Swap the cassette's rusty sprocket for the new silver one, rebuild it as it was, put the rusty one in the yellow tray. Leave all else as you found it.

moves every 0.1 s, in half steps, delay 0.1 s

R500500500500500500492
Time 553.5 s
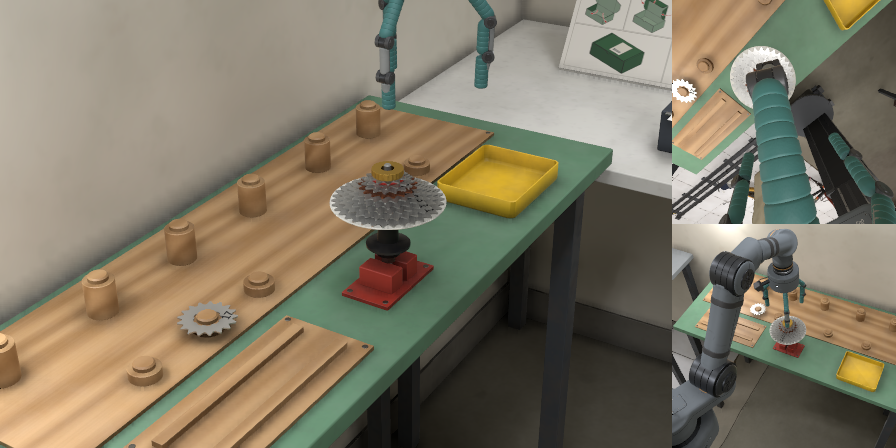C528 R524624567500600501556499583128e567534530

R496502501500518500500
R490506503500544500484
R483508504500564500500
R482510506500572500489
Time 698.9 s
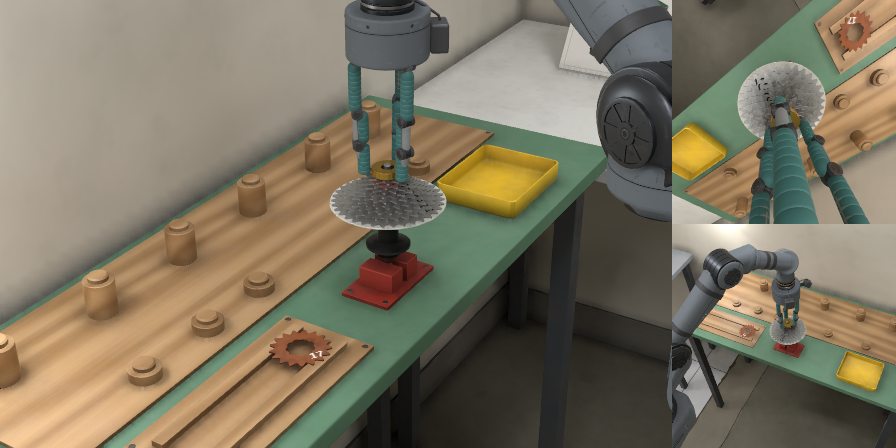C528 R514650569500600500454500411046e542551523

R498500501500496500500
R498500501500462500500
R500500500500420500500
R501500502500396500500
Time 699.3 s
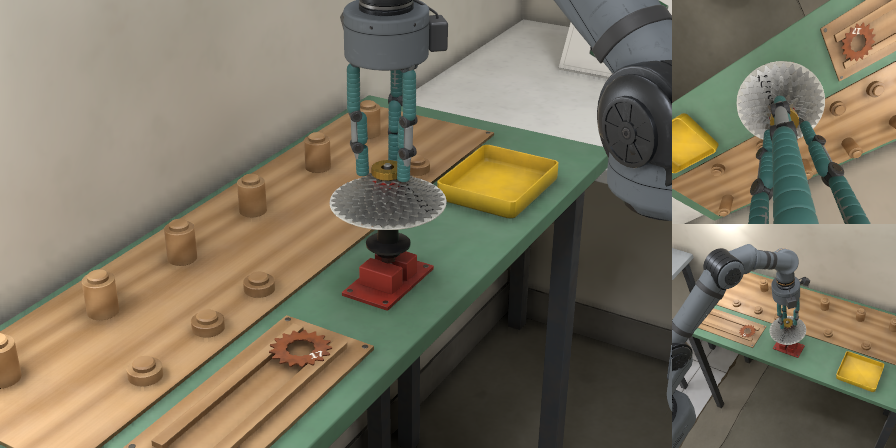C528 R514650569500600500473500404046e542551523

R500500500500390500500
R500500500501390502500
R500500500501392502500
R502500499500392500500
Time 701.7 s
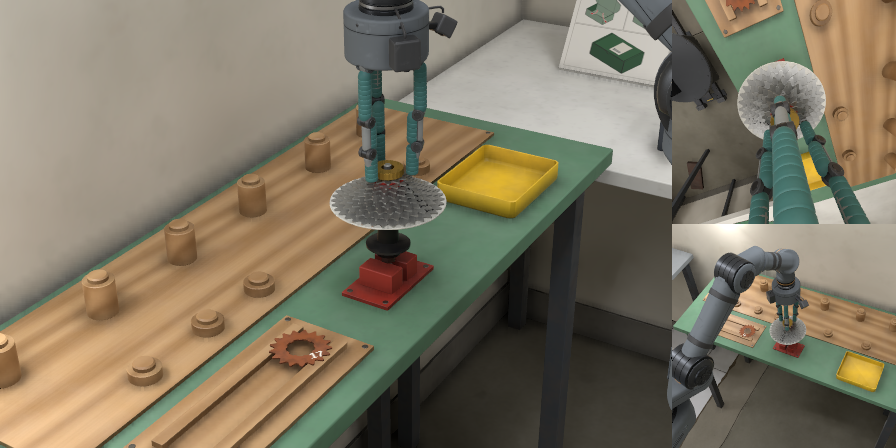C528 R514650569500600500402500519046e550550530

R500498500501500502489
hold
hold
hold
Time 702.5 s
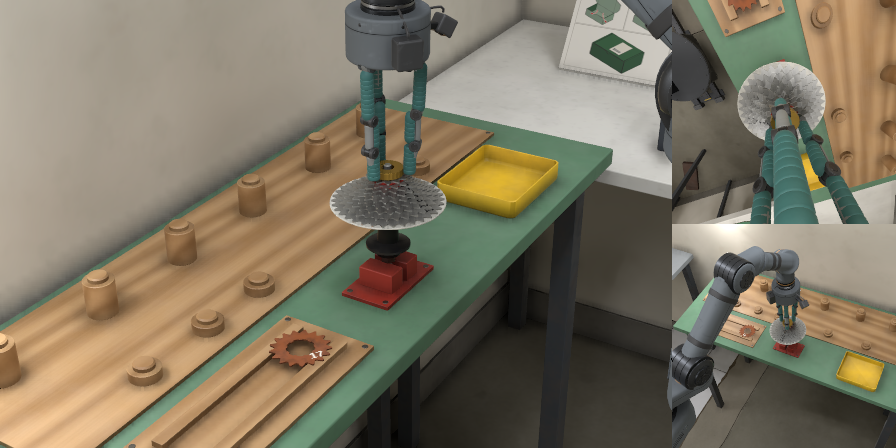C528 R514650569500600500402500520039e550549530

R500502500500582500500
R500502500502604499500
R500502500499608498500
R500502500499608498500
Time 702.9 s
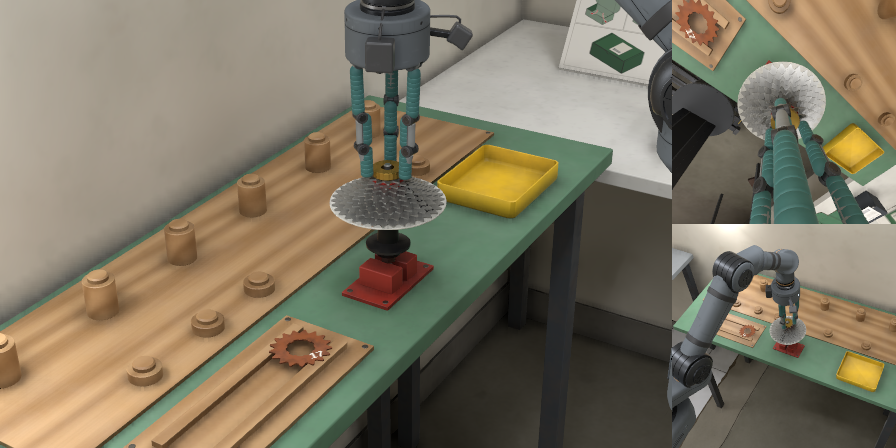C528 R514650569500600500439500579039e549549529

R500502500499610498500
R500502500500610500500
R500502500500608500500
R500502500499608498500
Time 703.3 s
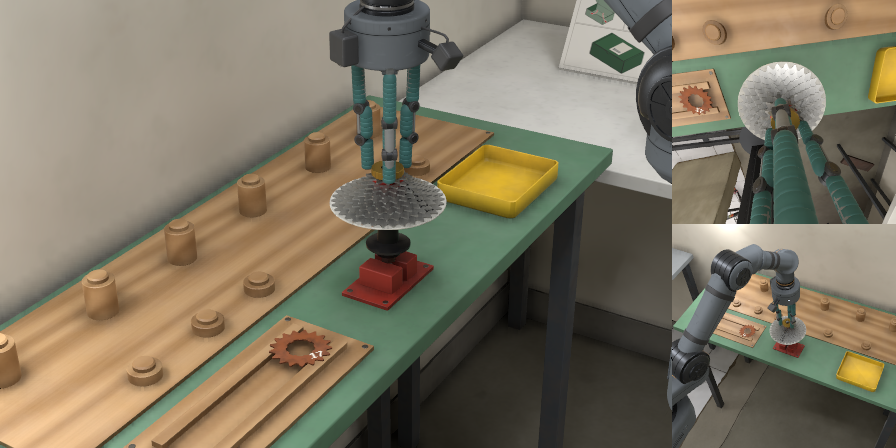C528 R514650569500600501517499599039e547548528

R500502500499610498500
R500502500500610500500
R500502500500610500500
R500502500500610500500
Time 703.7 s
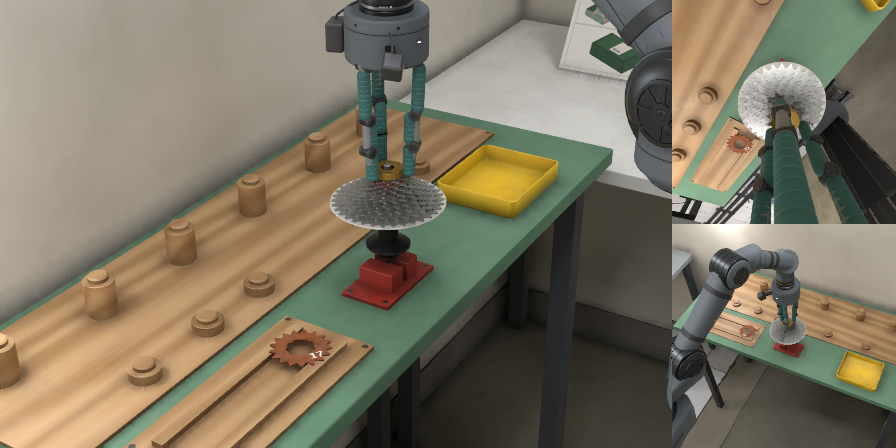C528 R514650569500600500584500554039e546549527

R500502500500610500500
R500502500500610500500
R500502500500608500500
R500502500498608501500
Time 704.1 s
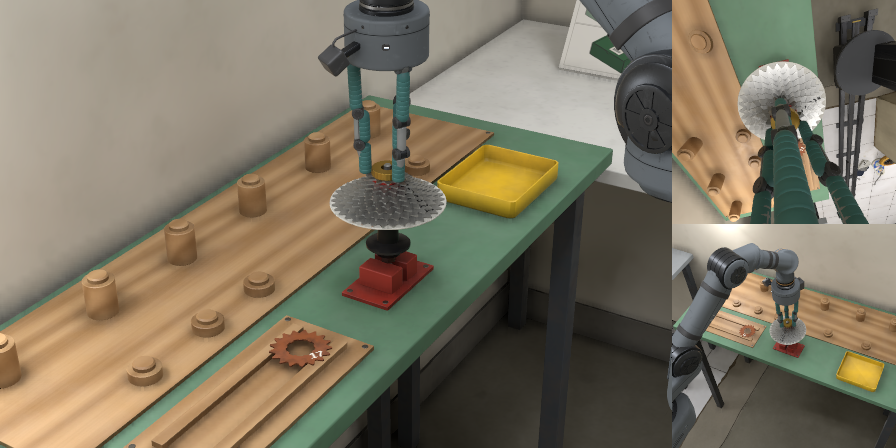C528 R514650569500600500596500474039e544549526

R500502500500610500500
R500502500500610500500
R500502500500608500500
R500502500499608498500
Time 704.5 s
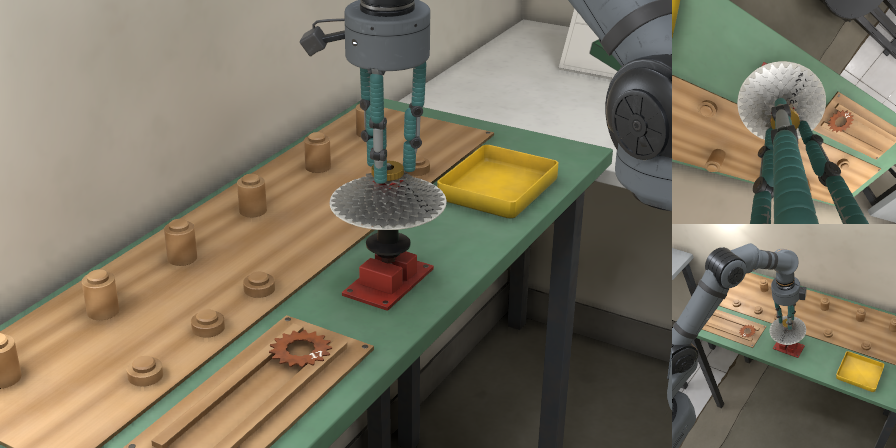C528 R514650569500600501554500416039e543550525

R500502500498610501500
R500502500500610500500
R498502501499606498500
R498502501500572500500
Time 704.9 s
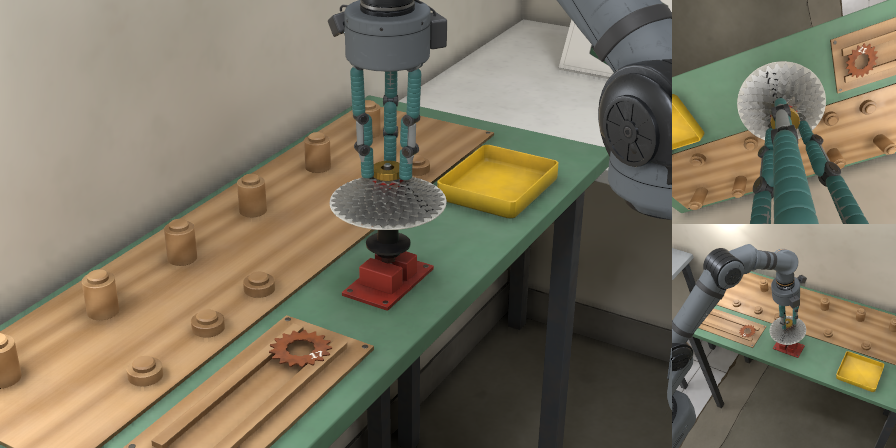C528 R514650569500600500475500403039e542551523

R498502501500528500500
hold
R498502501500500500500
hold
R498502501500498500510
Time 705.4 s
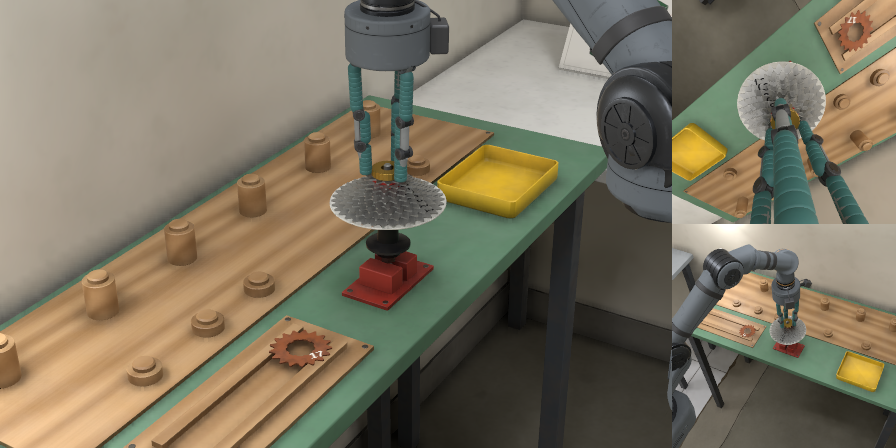C528 R514650569500600500453500412039e542552523

R498502501500498500507
hold
hold
R500498500500498500500
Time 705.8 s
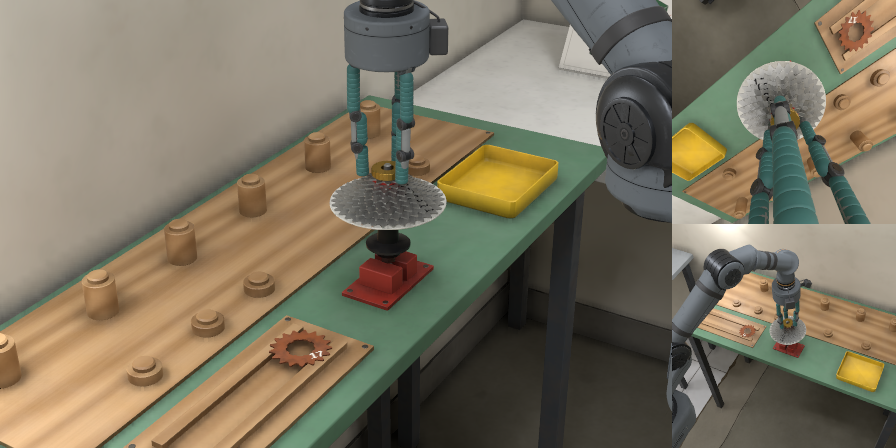C528 R514650569500600500454500411046e542552523

R500498500500466500500
R500500500500424500500
R500500500500404500500
R500500500500400500500
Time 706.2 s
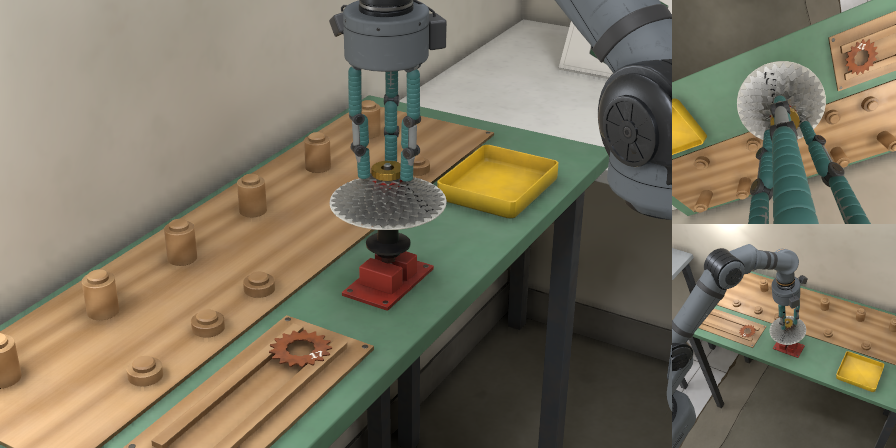C528 R514650569500600500490500401046e542551523

R502500499501400502500
R500500500501400502500
R500500500500400500500
R500500500500400500500
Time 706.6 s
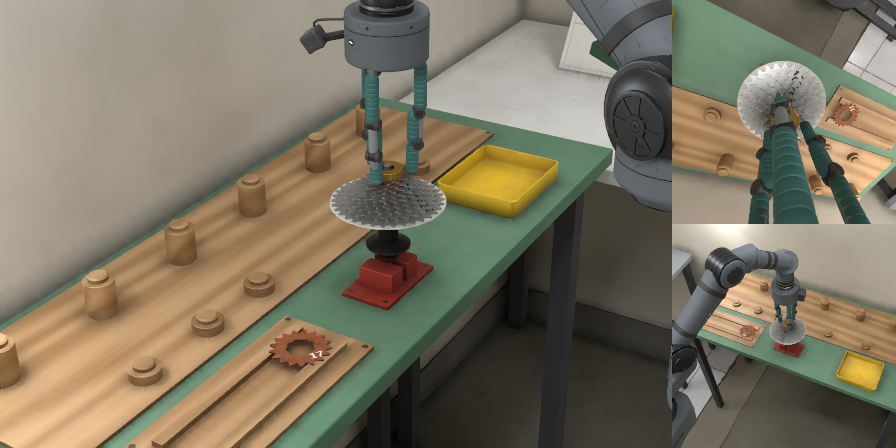C528 R514650569500600501569500427046e543550525

R500500500500400500500
R502500499500400500500
R500500500500400500500
R501500502498398501500
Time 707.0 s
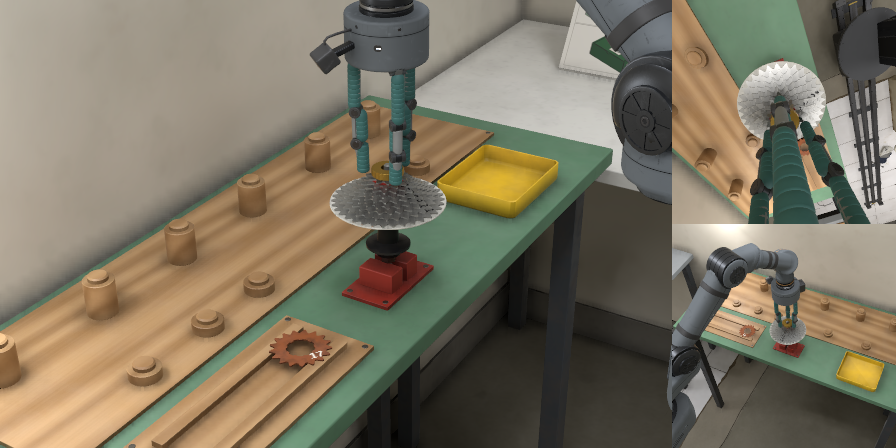C528 R514650569500600501600500495046e544549526

R501500502498400501500
R500500500500402500500
R499498498500400500500
R500498500500400500500
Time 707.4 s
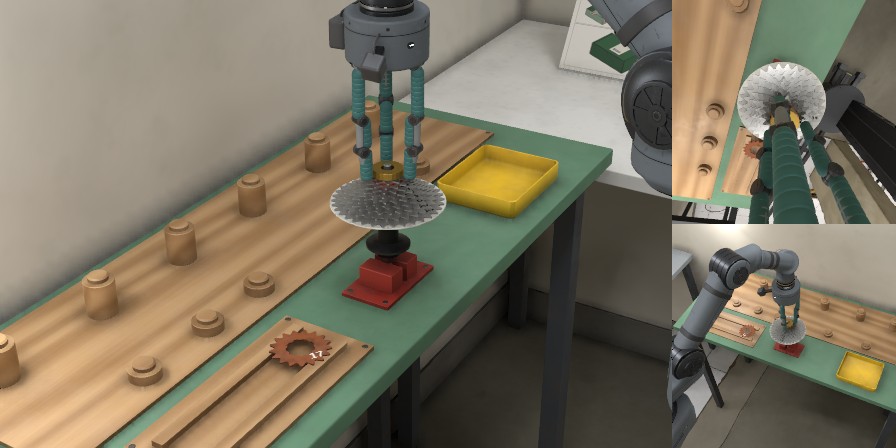C528 R514650569500600500581500558046e546549527

R501500502500398500500
R501502502500400500500
R500500500500400500500
R499500498500400500500
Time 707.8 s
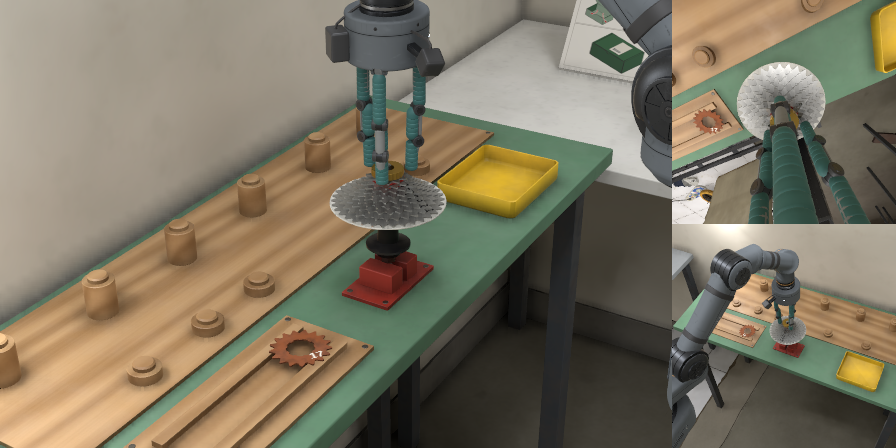C528 R514650569500600501518499598046e547548528

R500500500500400500500
R500500500498400501500
R500500500498400501500
R500500500500402500500
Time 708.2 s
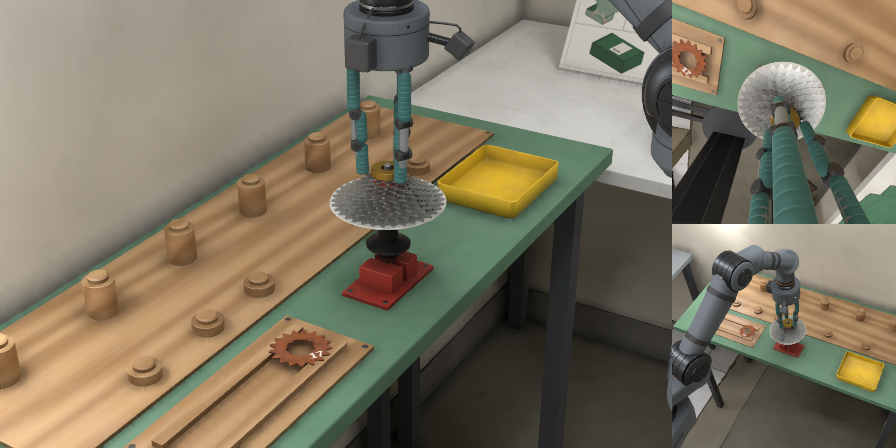C528 R514650569500600500444500583046e548549529

R500500500500434500500
hold
R500500500500496500500
R500500500500500500486
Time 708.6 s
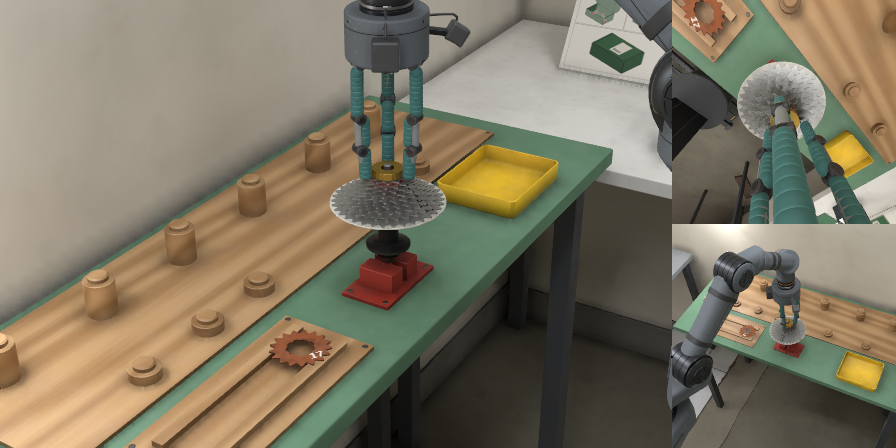C528 R514650569500600500417500556046e549549530

hold
hold
hold
hold
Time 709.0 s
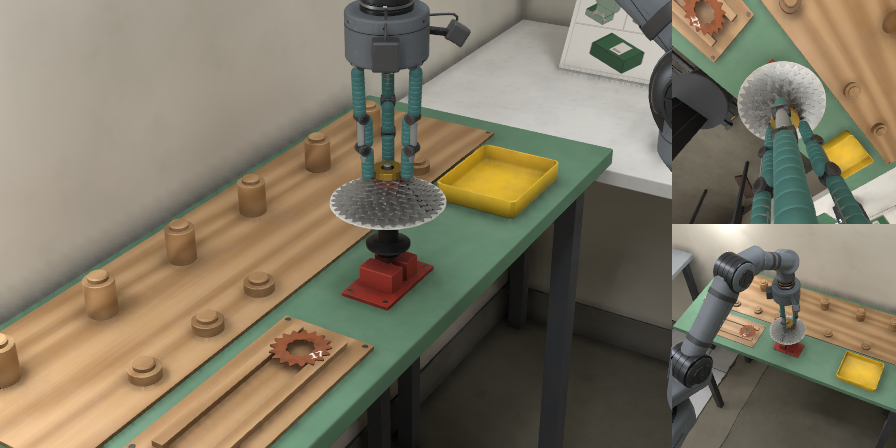C528 R514650569500600500417500556039e549549530

hold
R500500500500504500500
R500500500500538500490
R500500500500582500500
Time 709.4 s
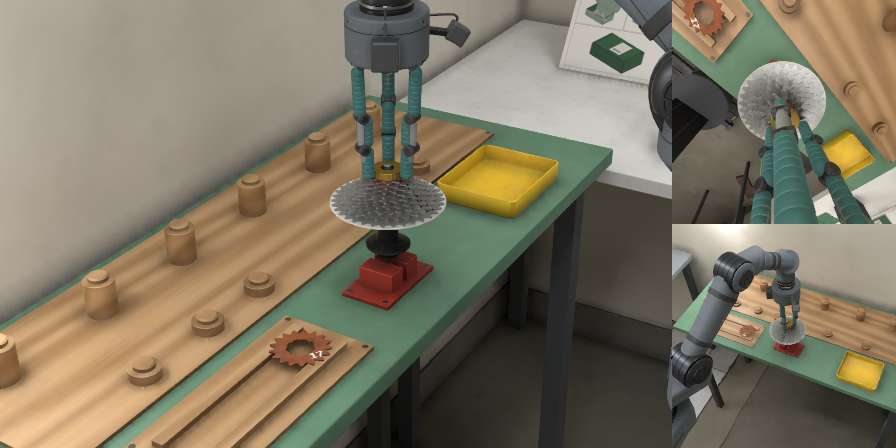C528 R514650569500600500424500565039e549549530

R500500500500604500500
R500500500500608500500
R500500500500608500500
R500500500500608500500
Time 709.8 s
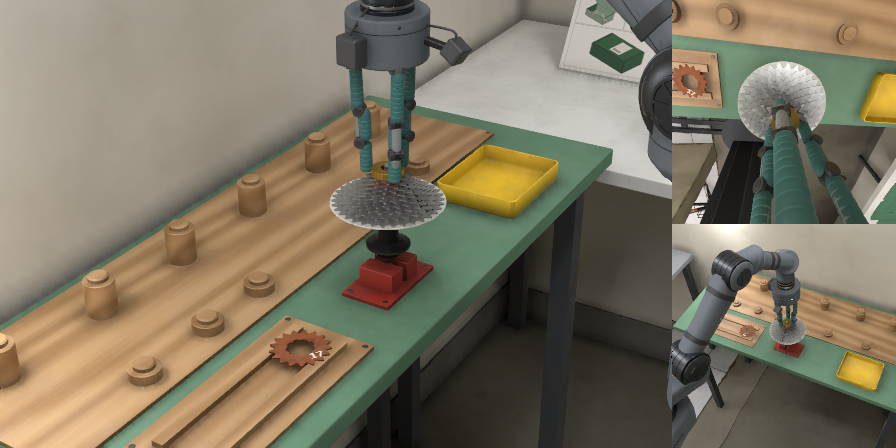C528 R514650569500600500495500600038e548548529

R500500500499610498500
R500500500499610498500
R500500500500610500500
R500500500500610500500
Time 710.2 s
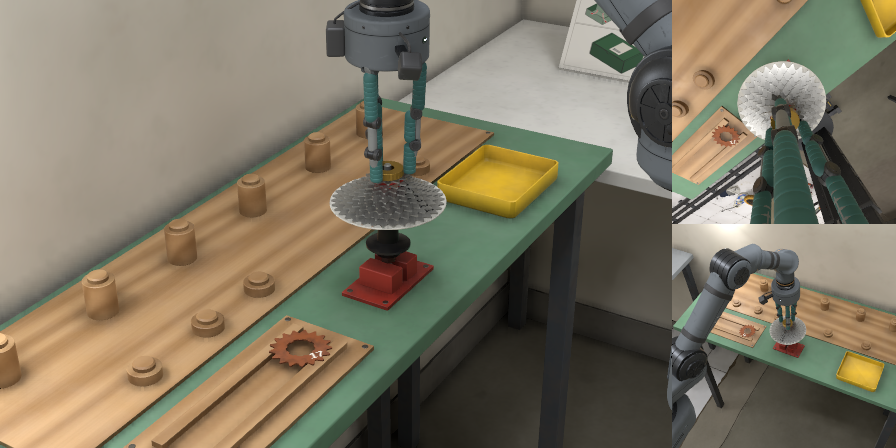C528 R514650569500600500570500571038e546548527

R500500500499610498500
R500500500500610500500
R500500500500610500500
R500500500497610500500
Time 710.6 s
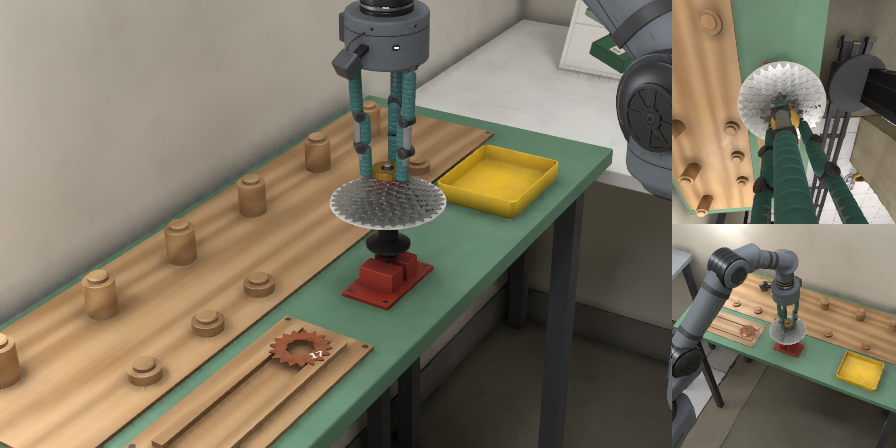C528 R514650569500600501600500495038e544549526

R500500500498608501500
R500500500500608500500
R500500500500600500500
R500500500500588500500
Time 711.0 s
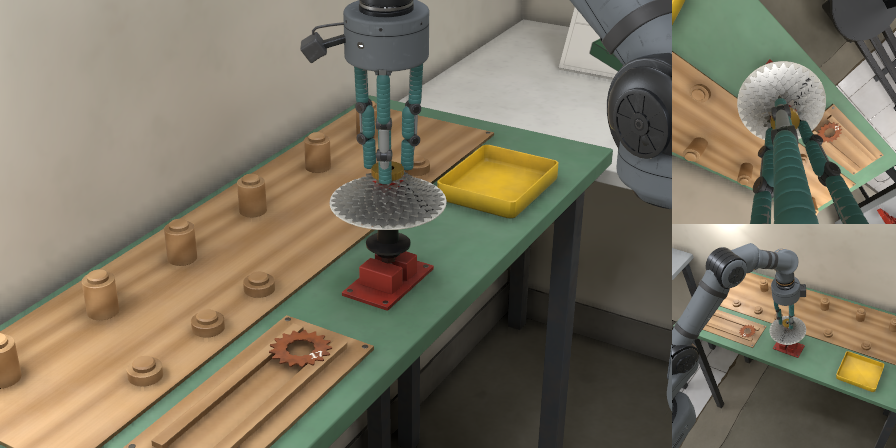C528 R514650569500600501572500431038e543549525

R500500500500580500500
R500500500498578501500
R500500500498580501500
R500500500500580500500
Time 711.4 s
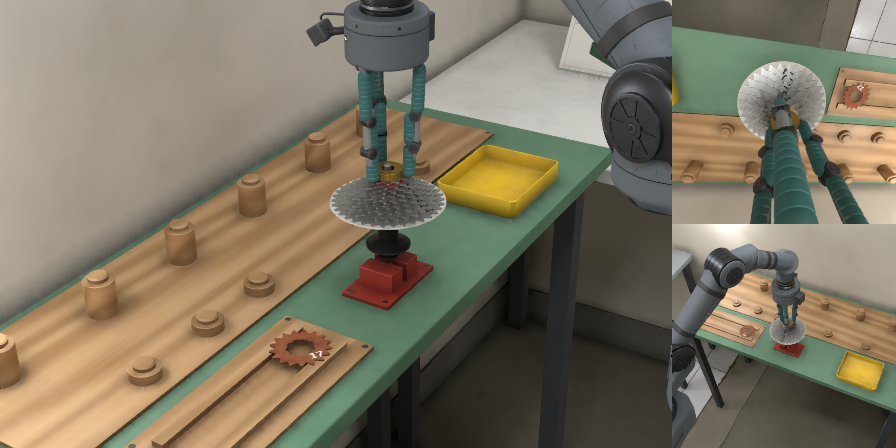C528 R514650569500600500514500401039e542551524

R500500500500558500500
R500500500500526500500
hold
R500500500
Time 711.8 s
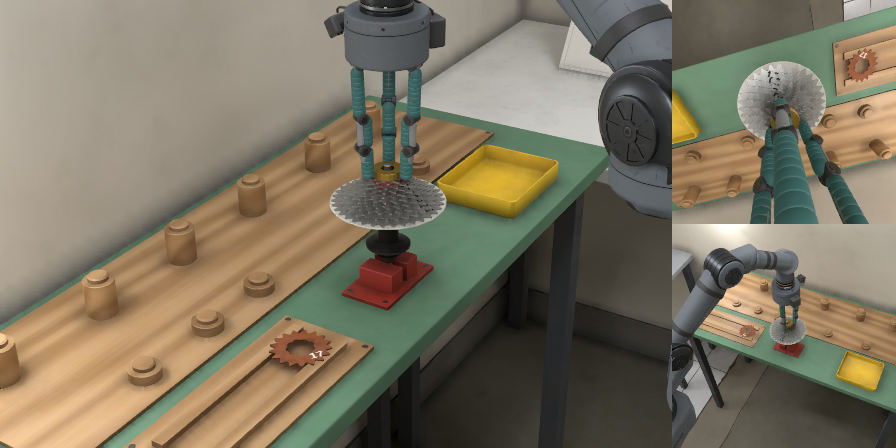C528 R514650569500600500489500401039e542551523

R500500500500502500513
hold
hold
hold
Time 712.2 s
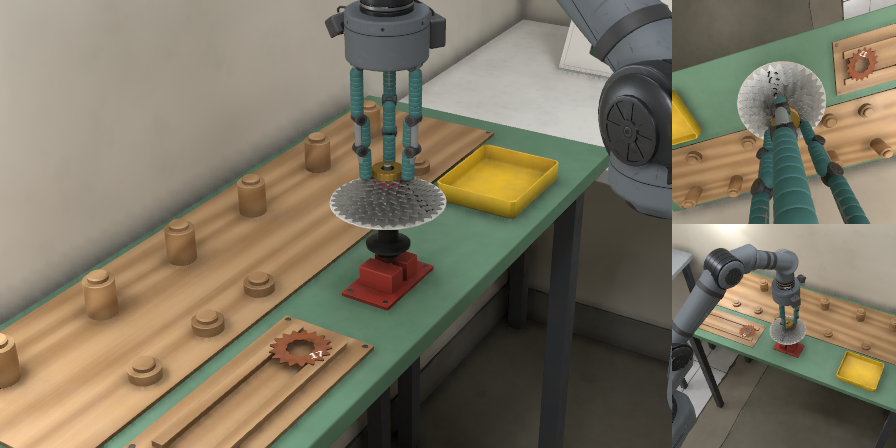C528 R514650569500600500488500401049e542551523

hold
hold
R499490498
R498480497
R491474487
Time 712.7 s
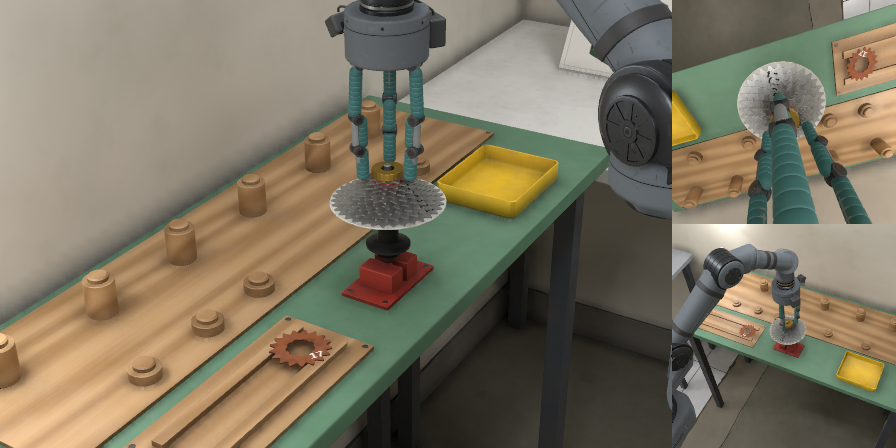C528 R514649569500600500488500401052e542550522

R480474472500498500504
R469482453500492500500
R460492440500484500507
R450500427499482498500
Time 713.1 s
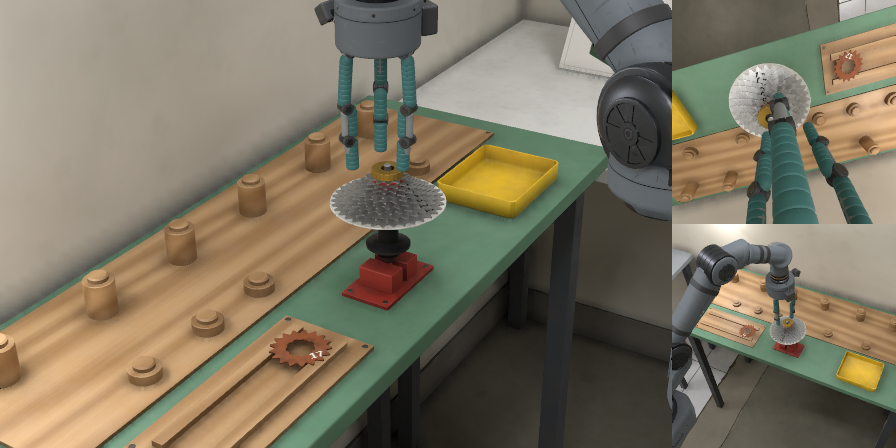C528 R509644561500600501492501400057e540546515

R444502417499482498505
R440510413500480500500
R441518414500478500507
R447538422500474500500
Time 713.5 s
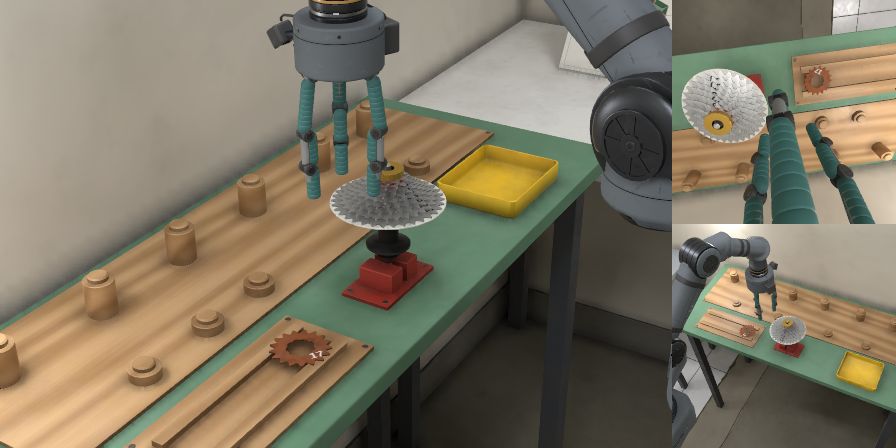C528 R497646543500600501507501400065e532544504

R454558432500474500508
R463578448498474501500
R473590463498474501506
R486596480500478500500
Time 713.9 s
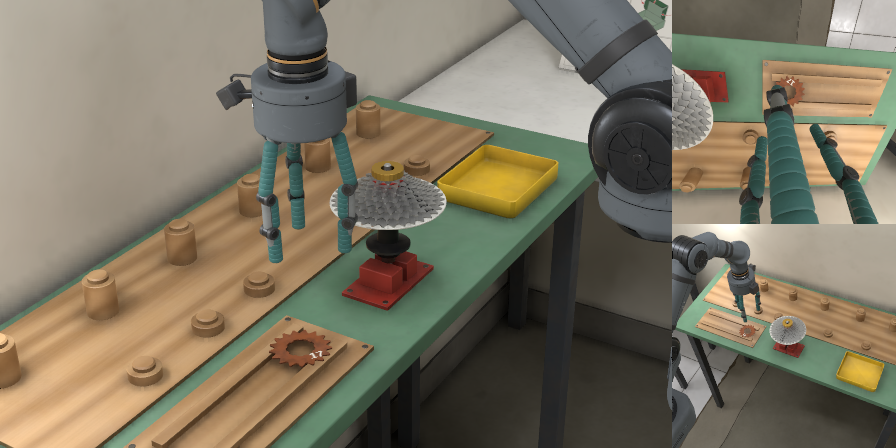C528 R487660529500600500527500404076e523551500

R495596493500480500503
R497582500500484503500
R500564503501488502500
R502544503501490502500
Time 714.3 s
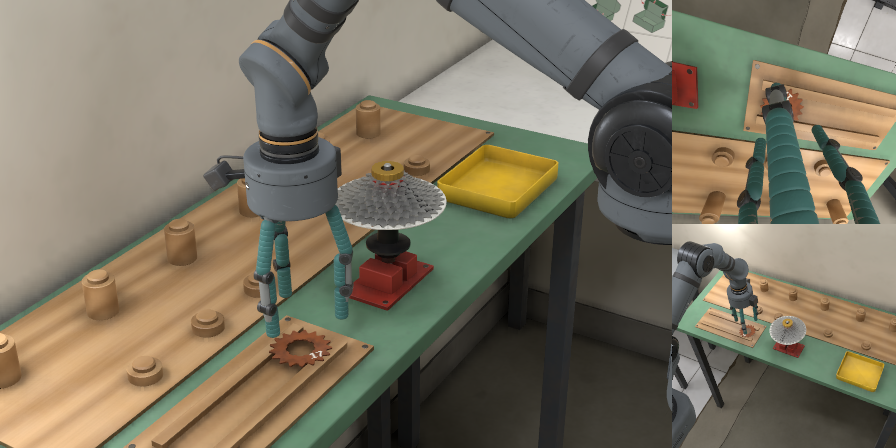C528 R486677527501600500539499408082e517560503

R501526502
R501512502501498502500
hold
hold
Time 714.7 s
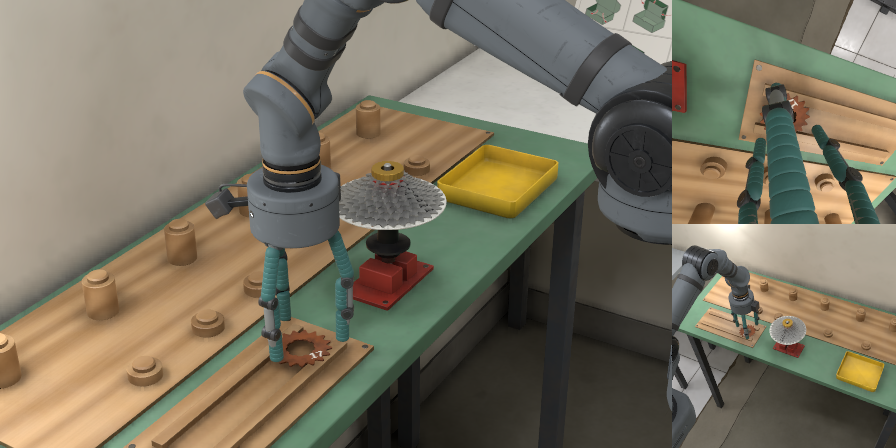C528 R486684528500600500544500410082e516564504

hold
R499502498
R497506500
R497510500
